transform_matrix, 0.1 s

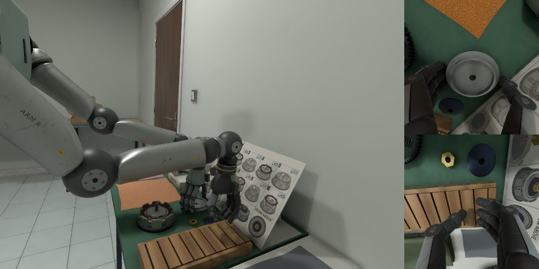R 643 -178 87, -1 0 -100, 100 1 -1, 17, tips 0 -18 145, 23 17 147, 0 17 146, -23 17 147. L 659 33 22, 1 -1 -100, 86 51 0, 106, tips 0 63 145, 23 -61 147, 0 -61 147, -23 -61 147. Base. Camera 296 -658 458, 46 86 -19, 89 -46 7
right matrix: -0.006 1.000 -0.005 0.643 1.000 0.006 0.003 -0.178 0.003 -0.005 -1.000 0.087; gripper: 0.017; thumb: 0.000 -0.018 0.145; index: 0.023 0.017 0.147; middle: 0.000 0.017 0.146; ring: -0.023 0.017 0.147
left matrix: -0.512 0.859 0.005 0.659 0.859 0.512 -0.005 0.033 -0.007 0.002 -1.000 0.022; gripper: 0.106; thumb: 0.000 0.063 0.145; index: 0.023 -0.061 0.147; middle: 0.000 -0.061 0.147; ring: -0.023 -0.061 0.147
base: 0.000 0.000 0.000

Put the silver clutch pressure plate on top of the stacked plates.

right matrix: -0.006 1.000 -0.005 0.643 1.000 0.006 0.003 -0.178 0.003 -0.005 -1.000 0.086; gripper: 0.018; thumb: 0.000 -0.019 0.145
left matrix: -0.512 0.859 0.006 0.660 0.859 0.512 -0.005 0.032 -0.007 0.002 -1.000 0.023; gripper: 0.091; thumb: 0.000 0.053 0.145; index: 0.023 -0.052 0.147; middle: 0.000 -0.052 0.147; ring: -0.023 -0.052 0.147
